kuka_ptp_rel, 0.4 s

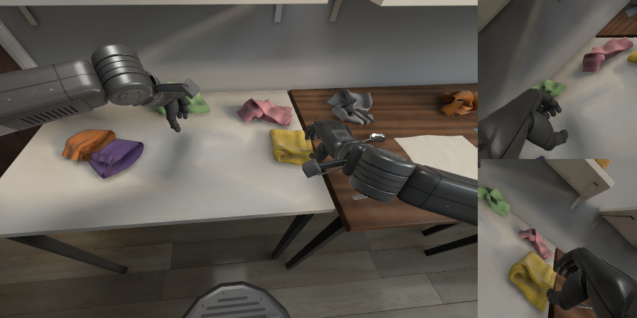R joints 66 69 -65 138 -163 71 -104, 496 -242 79, 43 0 -90, 90 -1 43, 36, tips 15 22 124, 21 72 125, 4 72 125, -13 73 122, -28 75 110. L joints 108 39 -94 104 62 -67 60, 583 112 113, 5 -1 -100, -98 20 -5, 36, tips 15 -22 125, 21 -72 126, 4 -72 125, -12 -73 121, -27 -75 109. Torso joints 175. Base. Head -5 42. Camera 163 -8 468, 61 -6 -79, -9 -100 1

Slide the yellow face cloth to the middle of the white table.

R: PTP_REL {A1 -13.80, A2 -4.00, A3 15.29, A4 -0.11, A5 -0.55, A6 2.28, A7 -6.58}
R: GRIP(35.6)
L: PTP_REL {A1 0.03, A2 0.31, A3 -0.07, A4 0.14, A5 -0.25, A6 -0.45, A7 0.79}
L: GRIP(35.5)
